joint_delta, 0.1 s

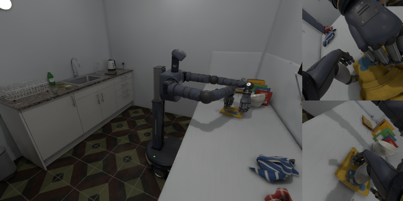R joints 92 22 -94 86 106 -52 -24, 539 43 947, 0 0 -100, 14 99 0, 44, tips 15 18 124, 21 76 125, 4 76 125, -13 77 122, -27 79 109. L joints 87 6 -81 30 117 -82 -76, 662 28 947, -1 0 -100, 14 99 0, 44, tips 15 -18 125, 21 -76 125, 4 -76 125, -12 -77 122, -28 -79 109. Torso joints 649. Base. Camera 429 -1278 1525, -41 82 -41, 90 44 -1

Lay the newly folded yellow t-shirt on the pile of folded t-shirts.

R499500500498499501500501t500500500i500500500m500500499r500500500l500500500 L499500501502499502503501t500500500i500500500m500500500r500500500l500500500
